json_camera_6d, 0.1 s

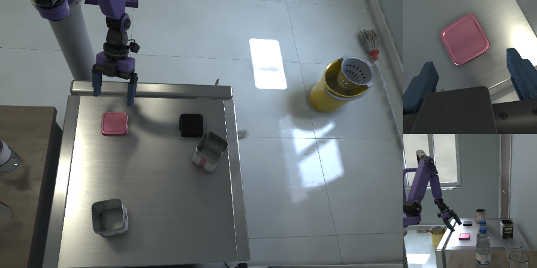R -259 -112 886, -20 83 52, -96 -28 7, 94. Camera 1726, 14 -40 -91
{"arm": {"position": [-0.259, -0.112, 0.886], "rotation": [-0.200, 0.480, -0.854, -0.958, -0.277, 0.069], "gripper": 0.094}}

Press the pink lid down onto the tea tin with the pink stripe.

{"arm": {"position": [-0.267, -0.106, 0.892], "rotation": [-0.110, 0.483, -0.869, -0.978, -0.210, 0.007], "gripper": 0.094}}
